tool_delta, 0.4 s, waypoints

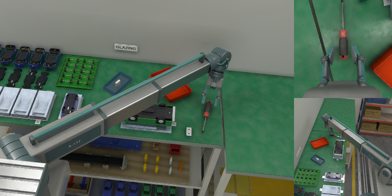R 366 1283 1144, -10 92 -38, -97 0 26, 46. Base. Camera 1337, 4 74 67, 100 -5 0

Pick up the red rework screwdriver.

R501501517499513500500 B500500500
